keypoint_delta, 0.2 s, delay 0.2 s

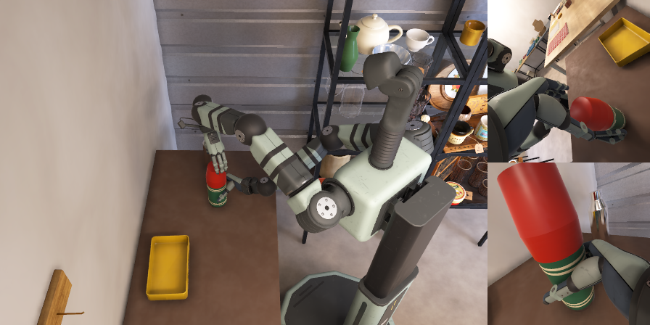R -108 1352 1039, -86 41 -32, -35 0 94, 81, tips 12 -11 103, 18 89 104, 3 90 105, -11 90 102. L -105 1191 1038, 0 100 1, -41 0 91, 81, tips 13 10 103, 18 -89 104, 3 -89 105, -11 -90 102. Base. Camera 1425, 0 76 66, 100 0 0

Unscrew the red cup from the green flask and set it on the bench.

R500497500t500501500i500500500m500495500r500495500 L500508500 B500500500
